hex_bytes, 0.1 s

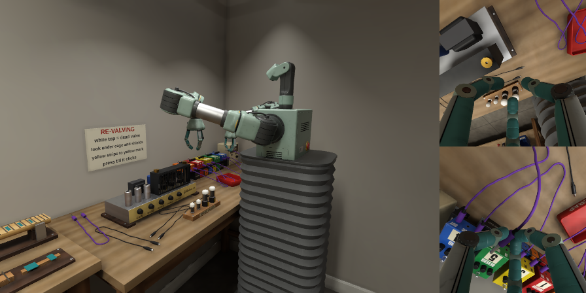R 81 318 1659, -3 100 2, -41 1 -91, 6, tips 0 -15 145, 8 7 143, -3 7 142. L -123 217 1215, 0 100 0, 52 0 86, 31, tips 0 24 147, 20 -12 146, -20 -12 146. Base. Camera 482, 0 17 98, 100 -1 0

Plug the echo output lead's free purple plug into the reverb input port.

7E08948948027EA7D8E33800800800800800800800800800800800800800800800C73800800800800800800800800800800800800
